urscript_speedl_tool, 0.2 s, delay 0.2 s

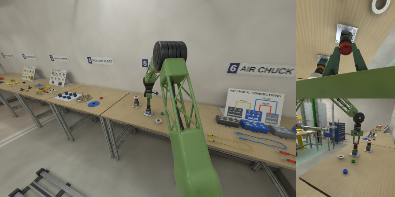R 6 518 864, 0 100 0, 11 0 -99, 32. Base. Camera 639, 0 46 89, 100 0 0

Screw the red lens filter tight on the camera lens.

speedl(in_tool([-0.002, -0.003, 0.000, 0.01, 0.00, 1.52]), a=5)
rq_move(198)
set_base([0.000, 0.000, 0.00])
